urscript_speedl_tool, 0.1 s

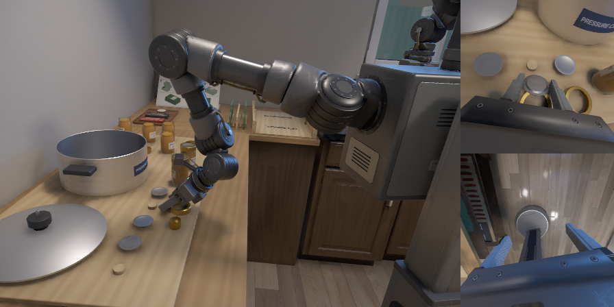R 604 173 1009, 0 100 0, 99 0 16, 110. L -148 475 774, -70 68 21, 29 0 96, 51. Base. Camera 508, 2 37 93, 100 -7 0

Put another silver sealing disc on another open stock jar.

speedl(in_tool([0.000, 0.000, 0.000, 0.00, 0.00, 0.00]), a=5) # right
rq_move(0) # right
speedl(in_tool([0.007, 0.004, -0.005, 0.00, 0.00, 0.00]), a=5) # left
rq_move(162) # left
set_base([0.000, 0.000, 0.00])
